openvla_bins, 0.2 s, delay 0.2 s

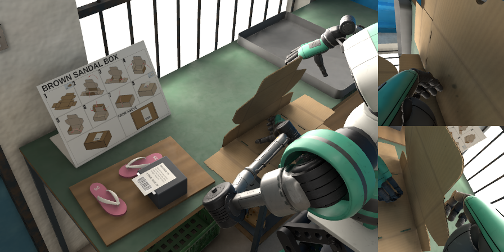R 413 -187 1447, -1 72 69, -100 -6 5, 96, tips 18 -28 116, 23 82 105, 5 84 111, -13 78 106, -32 69 91. L 277 36 1454, -56 24 80, -68 42 -60, 70, tips 15 -4 124, 20 -89 125, 4 -89 125, -12 -90 122, -27 -91 108. Base. Camera 1867, 1 -73 -69

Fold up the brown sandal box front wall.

139 142 125 127 116 116 253 128 128 128 128 128 128 128 128 128 128 128 128 128 128 128 128 128 128 128 128 128 196 128 128 128 128 128 128 128 128 128 128 128 128 128 128 128 128 128 128
